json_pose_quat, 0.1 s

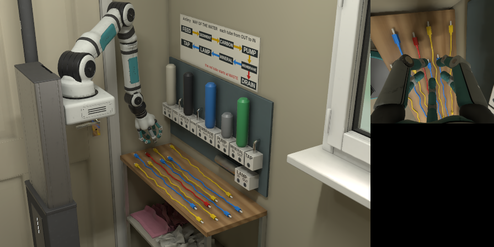R 497 234 931, 41 8 -91, 41 -91 11, 39, tips 0 -28 147, 27 -8 147, 16 22 147, -16 22 147, -27 -8 147. Base. Camera -578 -1834 1956, 48 79 -38, 85 -52 -1
{"arm": {"position": [0.497, 0.234, 0.931], "rotation": [0.008, 0.952, 0.217, 0.214], "gripper": 0.039, "thumb": [0.000, -0.028, 0.147], "index": [0.027, -0.008, 0.147], "middle": [0.016, 0.022, 0.147], "ring": [-0.016, 0.022, 0.147], "little": [-0.027, -0.008, 0.147]}, "base": [0.000, 0.000, 0.000]}

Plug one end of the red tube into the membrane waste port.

{"arm": {"position": [0.499, 0.256, 0.912], "rotation": [0.001, 0.931, 0.332, 0.154], "gripper": 0.040, "thumb": [0.000, -0.028, 0.146], "middle": [0.016, 0.023, 0.147], "ring": [-0.016, 0.023, 0.147], "little": [-0.027, -0.009, 0.147]}, "base": [0.000, 0.000, 0.001]}
